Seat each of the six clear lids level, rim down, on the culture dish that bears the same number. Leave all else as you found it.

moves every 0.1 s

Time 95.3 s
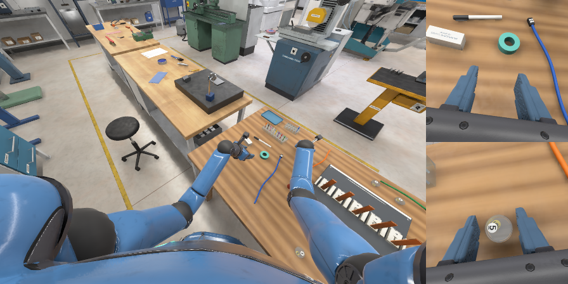C551 R649686385553572545565500424053e582633288 L551665364562568538551500414052e470647280 E508552

R497481497
R490472492500501500500
R483467486
R478468482
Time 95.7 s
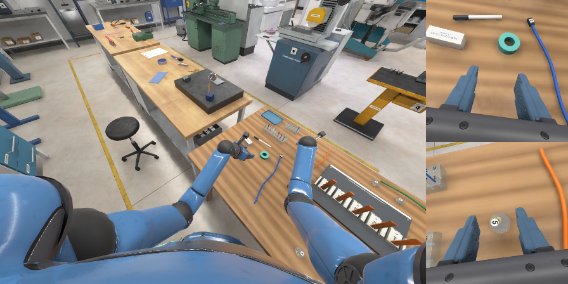C551 R645675381553572544564500423053e578638283 L551665364562568538551500414052e470647280 E508552

R476472480
R480479483500499500500
R486487488
R493494494
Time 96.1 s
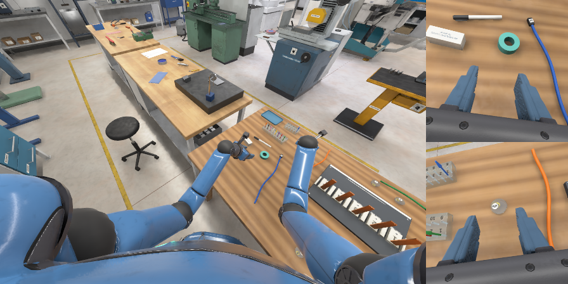C551 R636665374553572545565501424053e574643277 L552665364562568538551500414052e470647280 E508552

hold
R500500500
hold
hold
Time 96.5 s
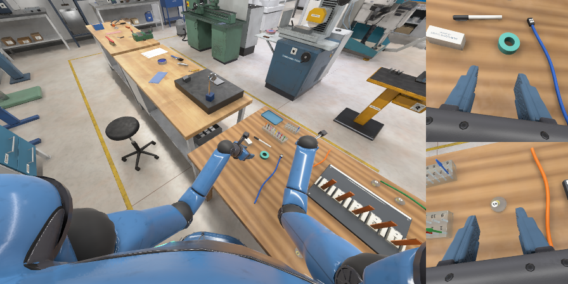C551 R636665374553572545565500424053e573643276 L551665364562568538551500414052e470647280 E508552

hold
hold
hold
hold
